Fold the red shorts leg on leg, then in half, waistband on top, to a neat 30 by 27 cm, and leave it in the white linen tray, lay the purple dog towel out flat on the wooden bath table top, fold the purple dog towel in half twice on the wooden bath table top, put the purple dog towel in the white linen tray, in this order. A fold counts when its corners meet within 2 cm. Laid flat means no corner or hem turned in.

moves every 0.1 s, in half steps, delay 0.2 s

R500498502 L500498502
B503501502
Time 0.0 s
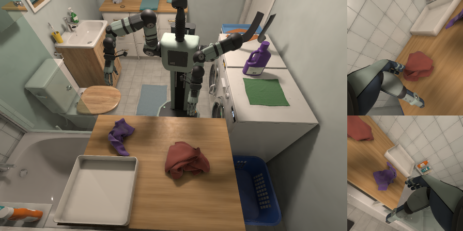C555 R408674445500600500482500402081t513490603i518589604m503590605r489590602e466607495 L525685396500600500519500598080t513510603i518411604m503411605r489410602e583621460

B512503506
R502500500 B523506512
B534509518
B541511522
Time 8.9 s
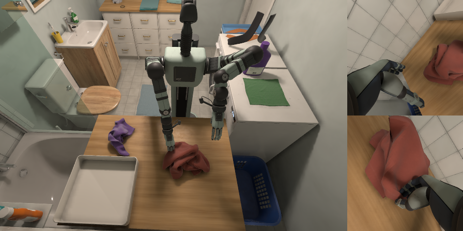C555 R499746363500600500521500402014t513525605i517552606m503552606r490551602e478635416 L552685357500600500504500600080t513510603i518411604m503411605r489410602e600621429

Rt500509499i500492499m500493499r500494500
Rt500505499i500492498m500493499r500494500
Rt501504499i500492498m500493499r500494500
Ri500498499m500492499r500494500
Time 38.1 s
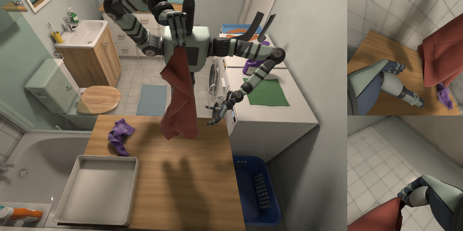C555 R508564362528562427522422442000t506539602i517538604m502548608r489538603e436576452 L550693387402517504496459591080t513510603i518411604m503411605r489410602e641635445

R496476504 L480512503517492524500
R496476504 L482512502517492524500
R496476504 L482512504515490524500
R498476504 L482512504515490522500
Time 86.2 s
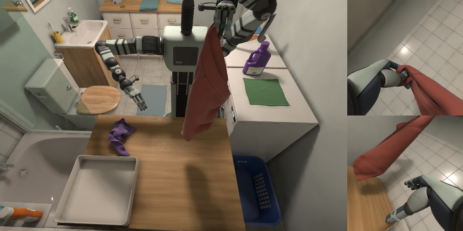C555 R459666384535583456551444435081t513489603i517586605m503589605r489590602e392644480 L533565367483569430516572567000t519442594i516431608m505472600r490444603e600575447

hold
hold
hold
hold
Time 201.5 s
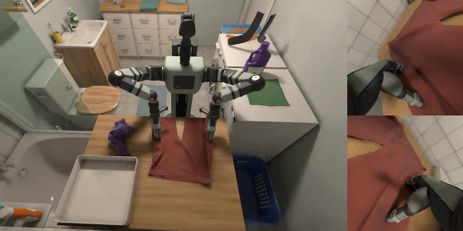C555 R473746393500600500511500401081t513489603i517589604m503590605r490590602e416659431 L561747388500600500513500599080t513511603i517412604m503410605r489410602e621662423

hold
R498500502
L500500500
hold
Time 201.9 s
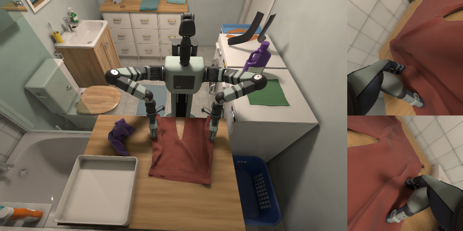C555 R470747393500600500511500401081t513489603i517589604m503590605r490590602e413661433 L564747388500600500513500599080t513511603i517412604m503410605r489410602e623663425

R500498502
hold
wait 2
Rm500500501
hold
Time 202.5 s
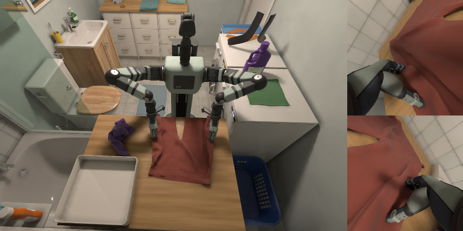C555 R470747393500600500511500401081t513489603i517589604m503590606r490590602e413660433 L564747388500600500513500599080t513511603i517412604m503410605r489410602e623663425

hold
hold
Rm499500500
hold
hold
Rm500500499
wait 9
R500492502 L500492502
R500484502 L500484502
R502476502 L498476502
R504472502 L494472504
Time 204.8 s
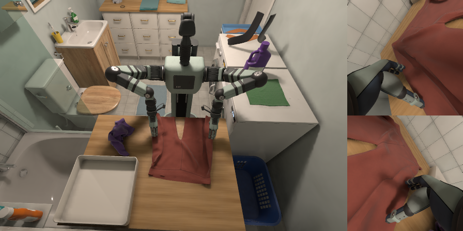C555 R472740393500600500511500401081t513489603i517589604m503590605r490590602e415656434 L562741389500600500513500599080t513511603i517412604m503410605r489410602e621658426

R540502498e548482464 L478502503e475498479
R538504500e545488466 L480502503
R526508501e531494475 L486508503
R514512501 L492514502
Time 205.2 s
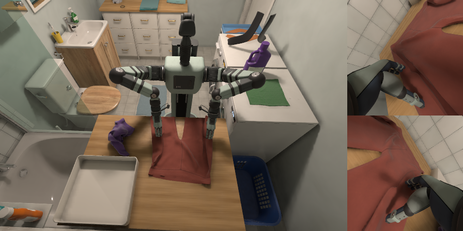C555 R480741392499600500511500401081t513489603i517589604m503590605r490590602e425653427 L558741388500600500513500599080t513511603i517412604m503410605r489410602e616656422

R506520504 L494522502
R502526502 L496526502
R500524502 L498524502
R500518502 L498516502
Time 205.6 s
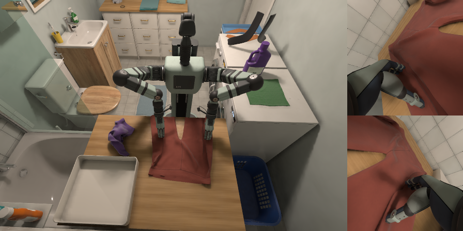C555 R482746392499600500511500401081t513489603i517589604m503590605r490590602e429654423 L556746389500600500513500599080t513511603i517412604m503410605r489410602e613659419

R500508502 L500508504
R500504504
Rm501500501
Lm500500501
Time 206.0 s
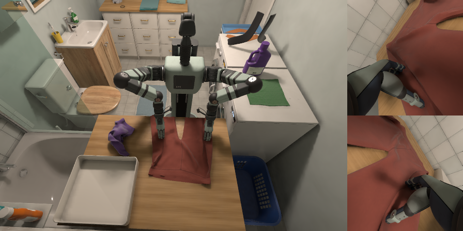C555 R482748392499600499511499401081t513489603i517589604m503590604r490590602e429656421 L556748389500600500513500599080t513511603i517412604m503410605r489410602e613660417

Rt500501500
Lt500499500
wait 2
Rt500501500m501499501
Rt500502500
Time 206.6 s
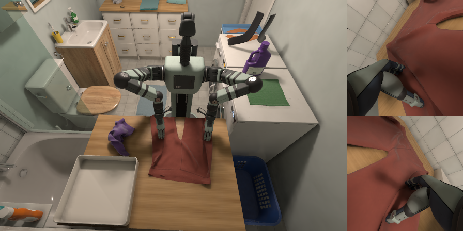C555 R482748392499600499511499401081t513489603i517589604m503590605r490590602e429656421 L556748389500600500513500599080t512510603i517412604m503410606r489410602e613660417

R496504502t500503500 L502500500
R492504502t500503501 L504502500t501500500m500501500
R486504503t500503501 L510502502
R478504503t500504501 L514502501
R472504505t499504501 L518502501
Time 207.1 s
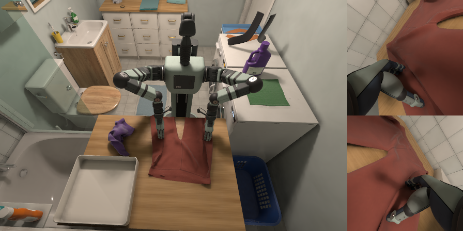C555 R481747392500600499511499401081t513492603i517589604m505590605r490590602e427656423 L557748389500600499513501599080t513511603i517412604m504410605r489410602e614661418

R468504505m498498501 L520502501m499501500
R466504505t499501500 L522502501t499499500
R466504505502500500500t498500499m497497501 L524502501
R466504505 L524502501t498498500
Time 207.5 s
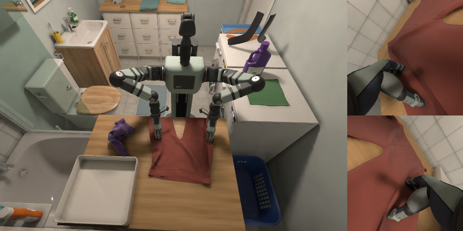C555 R475747392500600499511499401081t514495604i517589604m505591605r490590602e419659428 L562748388500600499513501599080t514510603i517412604m504410605r490410602e620663422

R466504505m497496501 L524502501
R468504503t499500500 L522502501t498498500
R472506505 L518502501t498498500
R478506505m498496500 L514502501t498497500
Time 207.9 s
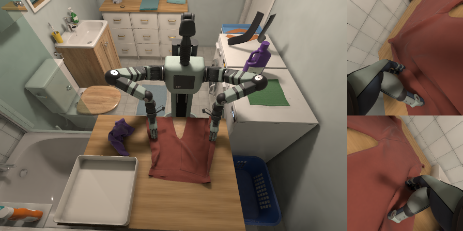C555 R469747393500600499512499401081t513494603i517589604m504591605r490590602e412661434 L566748388500600499513501599080t514509603i517412604m504410605r490410602e625665426

R484504505 L512502499t498498500m499501500
R488504503m498496500 Lr500500501
L502502502
Rm499497501
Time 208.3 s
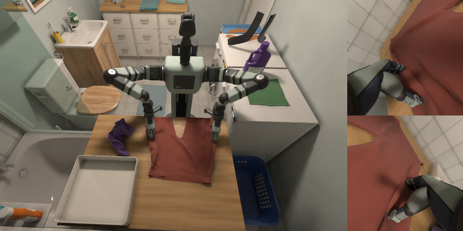C555 R465747393500600499512499401081t514495603i517589604m503589605r490590602e407664439 L569748388500600499513501599080t513507603i517412604m504411605r489410602e628667429

Rm499497501 L502502502
Lm499500501r500500499
hold
hold
hold
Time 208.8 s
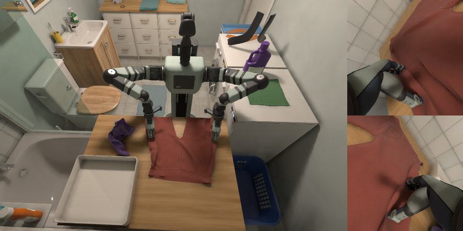C555 R465747393500600499512499401081t514495603i517589604m503589605r490590602e407664439 L569748388500600499513501599080t513507603i517412604m503410605r490410602e629667430

Lt500499500
Lm499501500
Rt498500500m500498501
Lt500499501
L500502502502500500500
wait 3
Rm499498501 Lt500500499
Rt500500501
Lm500501500
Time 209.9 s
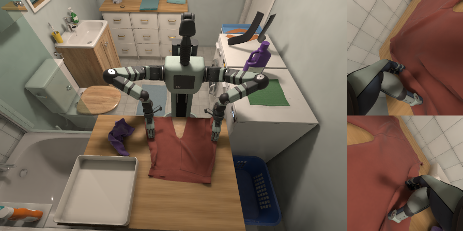C555 R465747393500600499511499401081t513494603i517589604m504589605r490590602e407664439 L569748388500600500513500599080t513506604i517412604m503410605r489410602e629667430

Rt500499500
Rt500499499
hold
hold
hold
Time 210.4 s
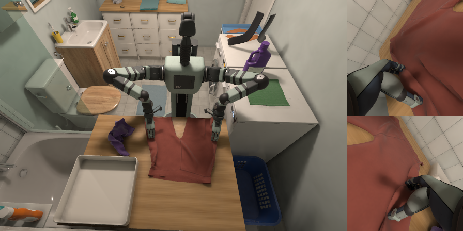C555 R465747393500600499511499401081t513494603i517589604m504589606r490590602e407664439 L569748388500600500513500599080t513506603i517412604m503410605r489410602e629667430

Rm499499500 Lm500501501
hold
hold
hold
Rt501500500
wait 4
Lm500502500
Lt501500500
Rm498499500
hold
hold
hold
Rm499499501 Lm499501501
Lt500500501
hold
hold
hold
R494504504 L502504502t499500500
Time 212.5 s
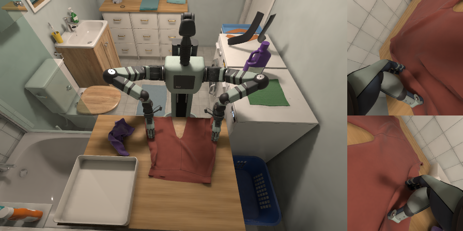C555 R465747393500600499512499401081t513494603i517589604m503590605r490590602e407664439 L569748388500600499513501599080t514506604i517412604m503410606r489410602e629667430

R488506505 L506504502m500501500
R482506505 L510504504
R476506505r499500500 L514504503
R470506505t498500500 L516504503
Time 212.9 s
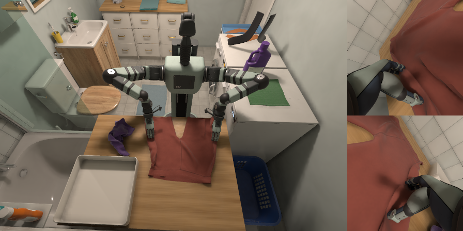C555 R463747393500600498512498401081t515494603i517589604m504591605r490590602e405666441 L570748388500600500513501599080t514506604i517412604m504410605r489410602e630667431

R468506505m499497501 L518504503
R468506505 L520504503
R466506507t498500500 L522504503m498502501
R466506507m498496501r500499500 L522504503
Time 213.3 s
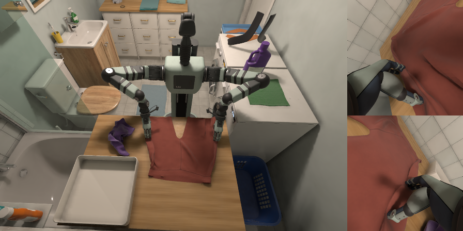C555 R458747393500600498512498401081t514494603i517589604m504591605r489591602e401669447 L573748388499600500514501599080t514506604i518412604m504410605r489410602e633669434

R466506505t497500500 L520504503i500499500
R466508505504500500500m497495501 L520504501
R468508505 L520502501t499501499m498502500
R470508507 L518502501
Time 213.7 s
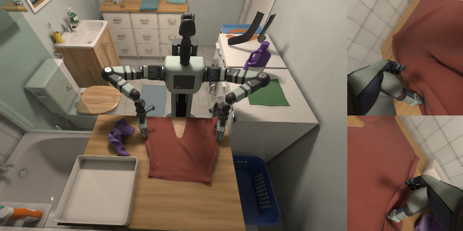C555 R451747394501600499512499401081t513495603i517589604m504591605r489590602e396675457 L577748388499600499514501599080t513506604i518411604m503409605r489410602e637673441

R472508507 L516502501t500503500
R478506505m499496500 L512502501t500503500m501501500
R484506505i500499501m501500500 L508502502t500503500m501499500
R488506505m501502500 Li499501500m501499500
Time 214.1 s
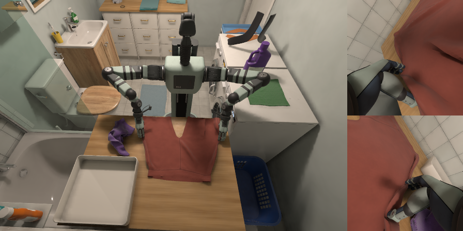C555 R446748394501600500512500401081t514495603i518590604m502587606r489590602e394680463 L581749389500600500514500599080t512509603i518410604m502411605r489410602e640675445

Ri499498501m501503500 Lm501499500
hold
hold
Rt496500500m501501499
Ri499498501
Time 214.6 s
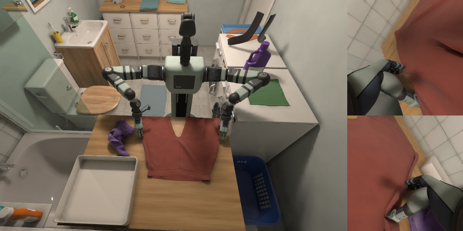C555 R445748394500600500511500401081t514495603i518589604m503590605r489590602e394680464 L582749389500600500513500599080t512511603i517411604m503411605r489410602e640675445

Lm501499500
hold
Ri498498500
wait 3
Ri500501500
Lm500500499
hold
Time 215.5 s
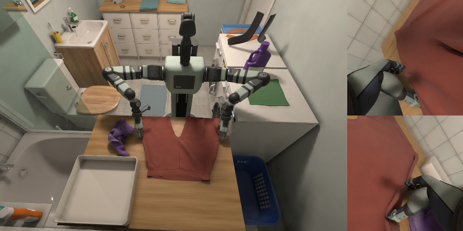C555 R445747394500600500511499401081t513494603i517587605m504590605r489590602e394680464 L582749389500600500513500599080t512511603i517411604m504410605r489410602e640675445

Ri500501500 Lm499500500
L498498500
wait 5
Rt498499500i500501500
hold
hold
hold
L500500502
R490504504 L506498502
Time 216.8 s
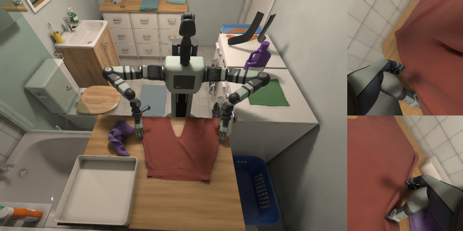C555 R445748394500600500511500401081t513495604i518589604m504590605r489590602e394680464 L581749388500600500513500599080t512511603i517411604m503410605r489410602e640675445

R482502505 L514496501
R476498503 L520490501
R474490503 L522484501
R478476503 L520474499
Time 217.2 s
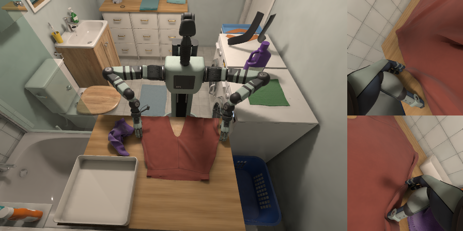C555 R443747394500600500511500401081t513495604i518590604m504590605r489590602e393682466 L584749388500600500514500599080t512511603i517411604m503410605r489410602e641676447

R486464499 L518462495
R492456494t500498500 L512456493
R496454492t501496500 L508456494
R498456490t501496500 L504458492
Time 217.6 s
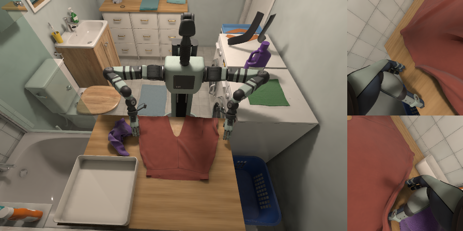C555 R439742394501600500512500401081t511494604i517590604m504590605r489590602e393684469 L588742388500600500514500599080t512511603i517411604m503410605r489410602e643678452

R500458490 L500460490
R499458488t501499500 L497462488
R499458486 L497462486
R499458484 L495464484
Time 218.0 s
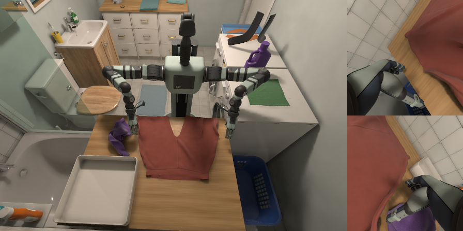C555 R438731391501600500512500401081t512490603i517590604m504590605r489590602e393679467 L588732385500600500514500599080t512511603i517411604m503410605r489410602e642673452

R499458482 L495464482e489482482
R499464482500502502500 L493468482
R499468484 L493476484
R499476488 L495482488
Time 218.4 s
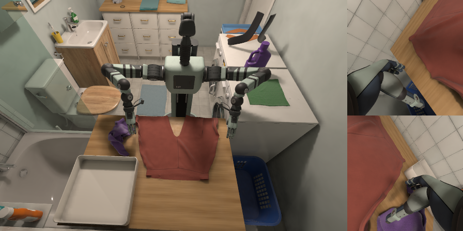C555 R438722387500600500511500401081t513489603i517590604m504590605r489590602e395672464 L587724381500600500514500599080t512511603i517411604m503410605r489410602e640669449

R500484492e502496492 L496486494
R500490498 L496492498
L500496500
hold
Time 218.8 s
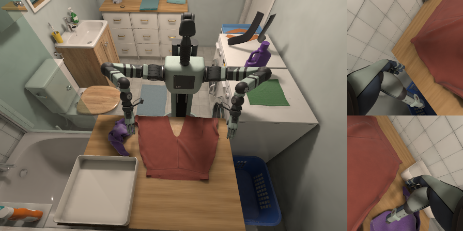C555 R438718385500600500511500401081t513489603i517590604m504590605r489590602e396670462 L586722378500600500514500599080t512511603i517411604m503410605r489410602e639666447

R500500502
hold
hold
hold
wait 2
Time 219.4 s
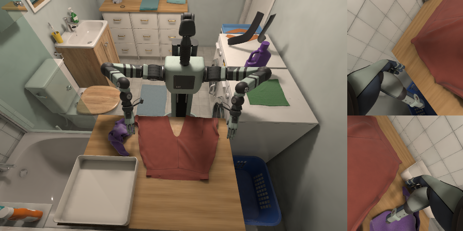C555 R438718385500600500511500401081t513489603i517590604m504590605r489590602e396670462 L586721378500600500514500599080t512511603i517411604m503410605r489410602e639667447

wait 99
B500500495
B500500481
B500500464
B500500452
B500500450
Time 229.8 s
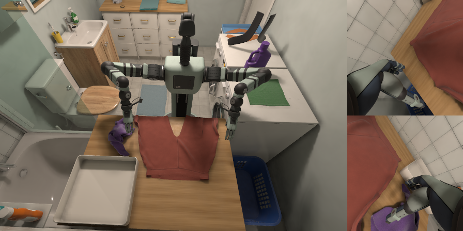C555 R432718389500600500505500400081t513489603i517590604m504590605r489590602e395670469 L580722375499600500519500598080t512511603i517411604m503410605r489410602e636667441

L498498502 B500500458
B500500474
hold
hold
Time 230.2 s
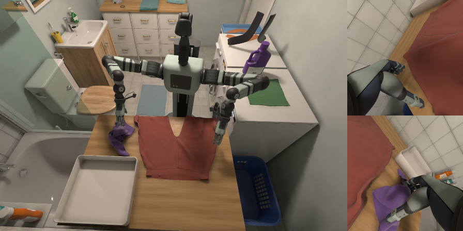C555 R420719401500600500493500400081t513489603i517590604m504590605r489590602e393670485 L564721368500600500531500595080t512511603i517411604m503410605r489410602e628666427

hold
hold
hold
hold
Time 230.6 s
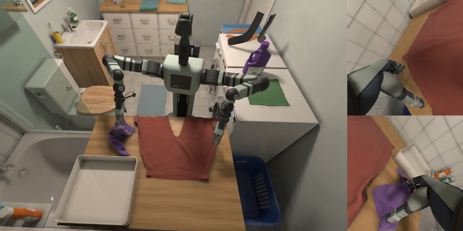C555 R420718401500600500493500400081t513489603i517590604m504590605r489590602e393670485 L564721368500600500531500595080t512511603i517411604m503410605r489410602e628666427

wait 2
Lt500498501i500501501m500501500r500502500
R507498503500494500500 L500496500498502500500t500491501i500509501m500504500r500505500
R515498505500490500500 L501492496496506499500t500489501i500512501m500508500r500508500
R524500507500484500500 L500490490495510497500t500488501i500513501m500510500r500510500
